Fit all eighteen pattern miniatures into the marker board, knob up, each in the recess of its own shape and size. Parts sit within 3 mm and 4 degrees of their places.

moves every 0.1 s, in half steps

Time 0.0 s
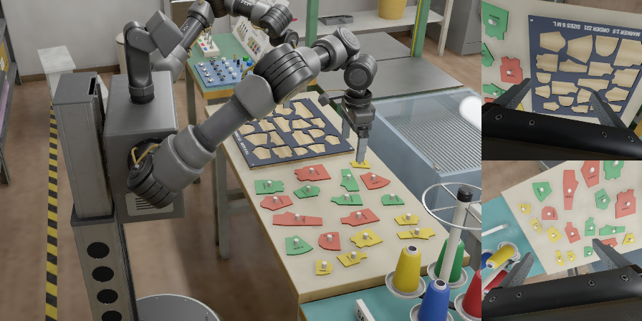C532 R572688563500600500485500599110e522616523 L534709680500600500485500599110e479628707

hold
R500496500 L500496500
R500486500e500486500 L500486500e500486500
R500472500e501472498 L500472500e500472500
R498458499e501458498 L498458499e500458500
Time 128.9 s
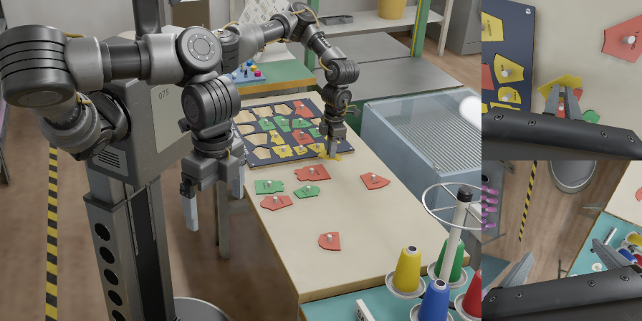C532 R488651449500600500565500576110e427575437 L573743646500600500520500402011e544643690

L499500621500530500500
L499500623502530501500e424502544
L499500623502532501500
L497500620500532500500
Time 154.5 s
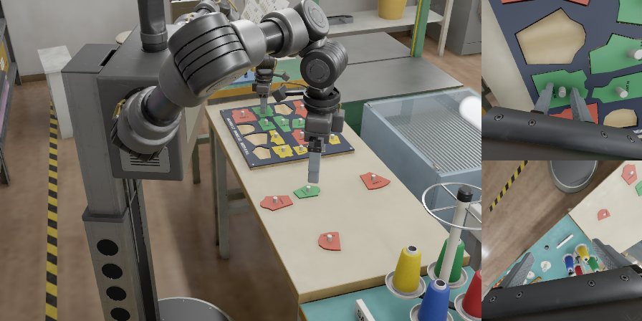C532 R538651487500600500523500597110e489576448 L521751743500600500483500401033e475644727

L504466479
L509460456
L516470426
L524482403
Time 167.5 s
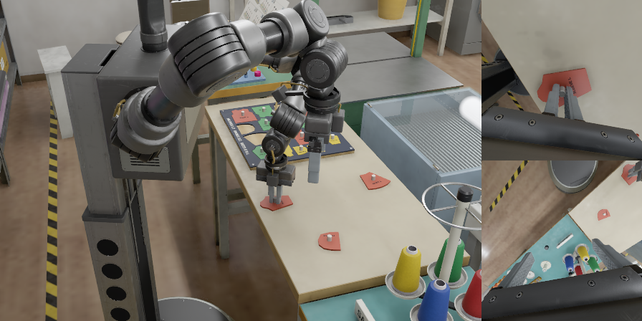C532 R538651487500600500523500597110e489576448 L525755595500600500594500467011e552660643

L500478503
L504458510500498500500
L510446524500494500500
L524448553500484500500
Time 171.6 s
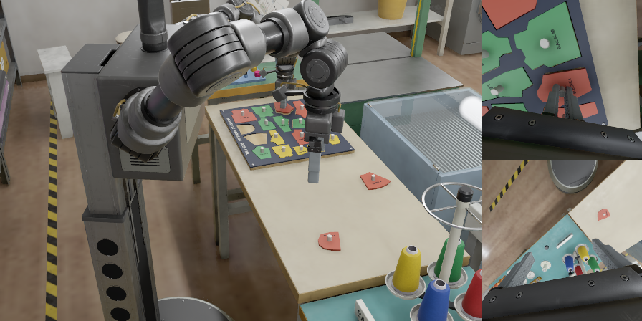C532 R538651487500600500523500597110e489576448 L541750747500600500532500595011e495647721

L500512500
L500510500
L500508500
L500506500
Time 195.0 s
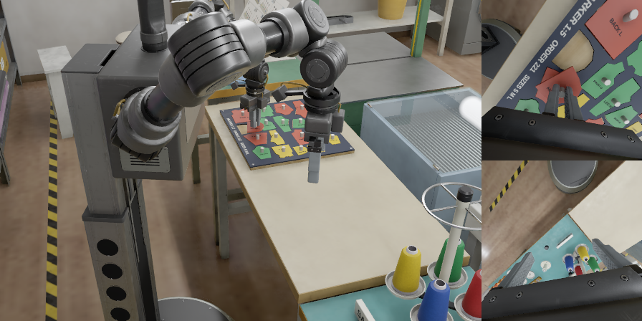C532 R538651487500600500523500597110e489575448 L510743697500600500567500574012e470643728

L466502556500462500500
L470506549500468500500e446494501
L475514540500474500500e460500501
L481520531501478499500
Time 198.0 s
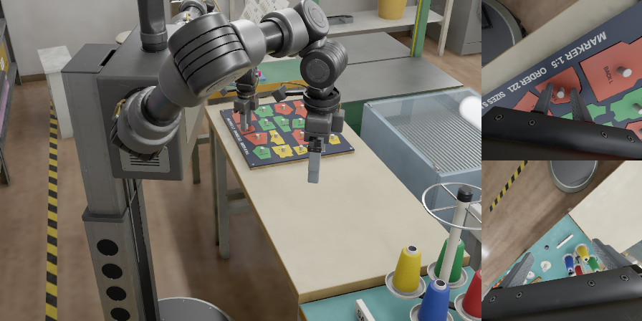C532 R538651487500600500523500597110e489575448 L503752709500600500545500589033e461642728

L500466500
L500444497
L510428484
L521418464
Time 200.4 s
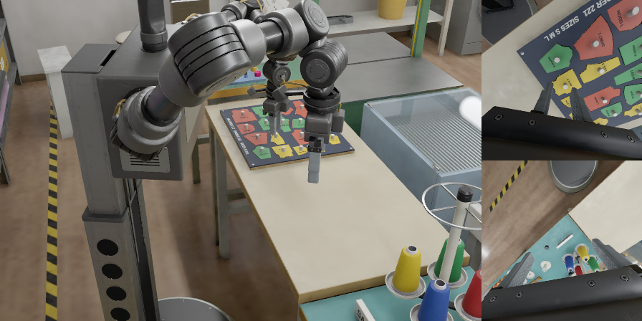C532 R538651487500600500523500597110e489575448 L528732665500600500545500589033e505643717

done
